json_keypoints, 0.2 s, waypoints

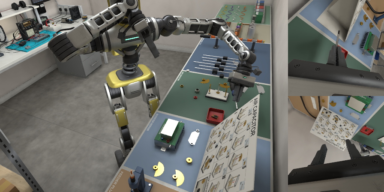R 378 8 425, 63 23 -74, -77 32 -55, 56. L 473 377 135, 43 -51 -74, -45 -84 32, 3. Base. Camera 1045 -276 772, -76 25 -60, 37 93 -7
{"right": {"points": [302.6, -19.9, 513.8, 407.4, -4.0, 445.8, 348.7, 20.2, 403.7]}, "left": {"points": [421.1, 439.0, 224.3, 467.8, 367.5, 139.2, 478.3, 387.1, 131.7]}, "base": [0.0, 0.0, 0.000]}

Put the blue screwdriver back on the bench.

{"right": {"points": [303.4, -20.0, 513.7, 408.0, -4.2, 445.3, 349.2, 19.8, 403.3]}, "left": {"points": [418.2, 477.3, 184.8, 464.7, 407.3, 98.6, 477.0, 423.0, 94.8]}, "base": [0.0, 0.0, -0.001]}
